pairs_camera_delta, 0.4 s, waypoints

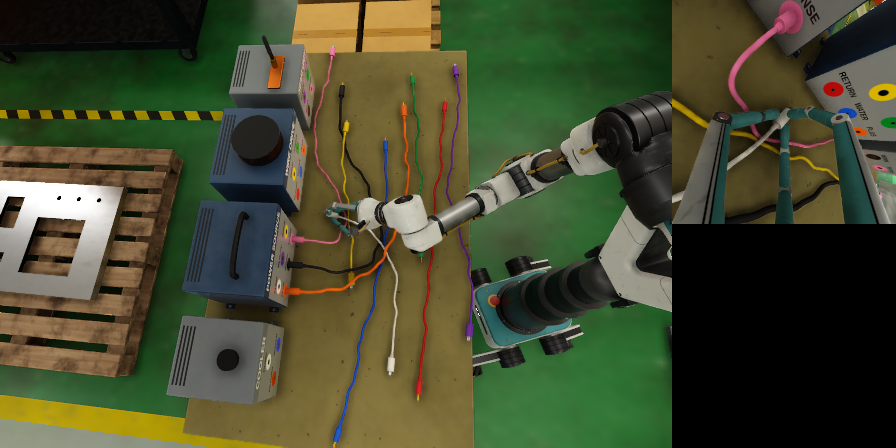R -8 -28 1152, -63 0 78, -6 -100 -5, 15, tips 0 -14 198, 11 6 198, -12 9 199. Base. Camera 1089, -12 -32 -94

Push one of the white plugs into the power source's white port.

position x=-5 y=-15 z=-43 rotation rx=+0.9 ry=-2.4 rz=+0.7 grip=-15 thumb thumb_x=+0 thumb_y=+9 thumb_z=-2 index index_x=-10 index_y=-6 index_z=-4 middle middle_x=+12 middle_y=-8 middle_z=-4 | base forward=+1 left=+0 turn_left=+0.0
